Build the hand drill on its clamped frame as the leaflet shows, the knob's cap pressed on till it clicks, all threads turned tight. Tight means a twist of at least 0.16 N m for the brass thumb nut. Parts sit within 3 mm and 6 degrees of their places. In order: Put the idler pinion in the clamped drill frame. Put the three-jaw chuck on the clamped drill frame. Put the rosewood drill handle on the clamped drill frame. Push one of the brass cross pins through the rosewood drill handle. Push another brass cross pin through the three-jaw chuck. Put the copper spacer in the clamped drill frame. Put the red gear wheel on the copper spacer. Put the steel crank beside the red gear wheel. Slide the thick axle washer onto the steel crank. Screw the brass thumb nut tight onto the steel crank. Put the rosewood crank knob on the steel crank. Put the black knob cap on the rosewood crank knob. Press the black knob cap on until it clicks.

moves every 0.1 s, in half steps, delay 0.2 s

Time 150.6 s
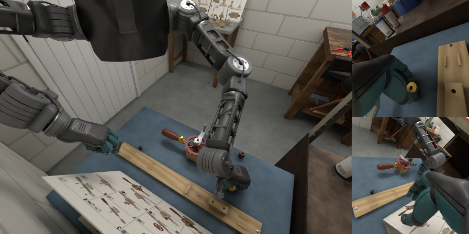C547 R448603311500600499600500506042t515518624i523576625m506576625r490540566e352519346 L556648299500600504400500492022t515471625i524434626m506435625r490460566e557577380

Lt502480493i498512496m499510496r500500497
hold
Lr500500497
hold
L500498500m500509497r500499497
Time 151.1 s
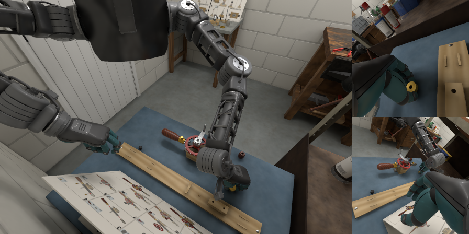C547 R448603311500600499600500506042t515518624i523576625m506576625r490540566e352519346 L556648299500600504400500492020t515470624i524434625m506436625r490460561e557577380

L497482503
L493462510
L481440523500504500500r500499498e532474514
L466430540500508500500e543470523
L454426554500512500500
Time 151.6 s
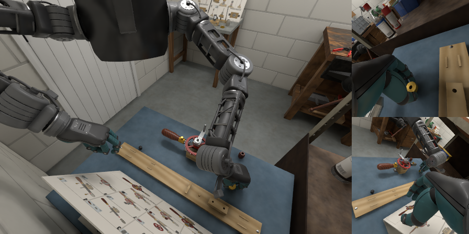C547 R448603311500600499600500506042t515518624i523576625m506576625r490540566e352519346 L554643301500600503400500492020t515470624i524435625m506436625r490459558e561574381

L448430562499516501500
L444432566499518501500e539476530
L442436567499520501500e535460522
L439442570499520501500e529442514
L438448571500518500500e521432505
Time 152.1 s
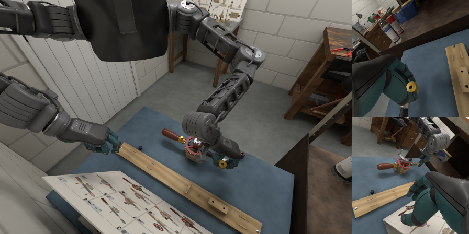C547 R448603311500600499600500506042t515518624i524576625m506576625r490540566e352519346 L542625315500600502400500506020t515470624i524435625m506436625r490458556e572567389

L438458574501514501500e513428499
L441472569501510501500e506432495
L457498551e495452488
L475520529e492476488
L488520511e492492491
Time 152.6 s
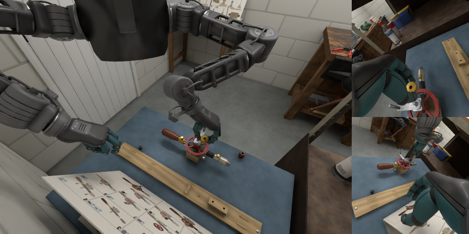C547 R448603311500600499600500506042t515518624i524576625m506576625r490540566e352519346 L526614333499600500402499519020t515470624i524435625m506436625r490458556e575551389

Le496496496
hold
hold
L501500499
L501502499497500500500
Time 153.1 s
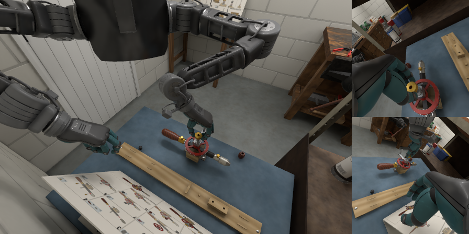C547 R448603311500600499600500506042t515518624i524576625m506576625r490540566e352519346 L524617336499600501402499519020t515470624i524435625m506436625r490458556e574550387

L501506499
L500508500
L500510500
L500510500
L500510500
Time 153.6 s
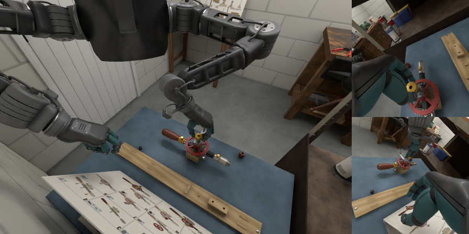C547 R448603311500600499600500506042t515518624i524576625m506576625r490540566e352519346 L525618335499600500402499519020t515470624i524435625m506436625r490458556e574550388

L500508500
L500506500
hold
hold
hold
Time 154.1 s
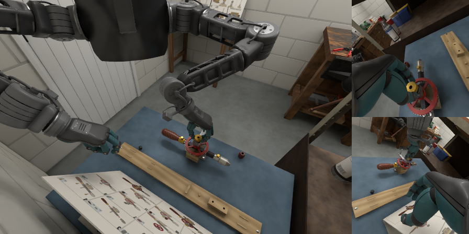C547 R448603311500600499600500506042t515518624i524576625m506576625r490540566e352519346 L525621335499600500402499519020t515470624i524435625m506436625r490458556e574551387

L500498500501546499500
L499500499503590497500e542472548
L500500500500612497500
L500500500499612499500
L500500503500612500500e557484603
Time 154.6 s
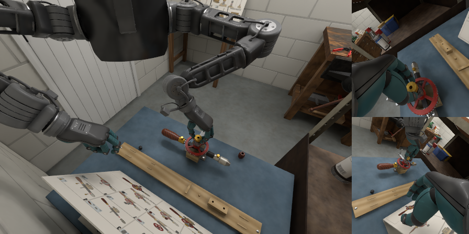C547 R448603311500600499600500506042t515518624i524576625m506576625r490540566e352519346 L524621336500600501412499547020t515470624i524435625m505436625r490458556e577549392

L501500501500612500500
L501500501499604501500
Re501500501 L501500501499596501500e523484569
L501500501501584501500
L501500501501572501500
